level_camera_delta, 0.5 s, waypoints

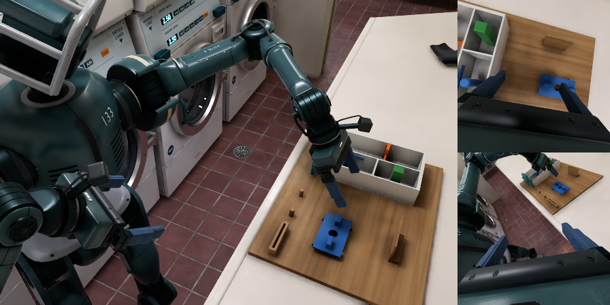R -147 517 462, 55 59 59, 64 16 -75, 110. L 274 672 671, 47 85 -23, -44 0 -90, 109. Base. Camera 1823, 1 65 76, 100 -1 0

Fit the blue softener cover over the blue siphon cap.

R500500500 L445523434501501501500 B500500500
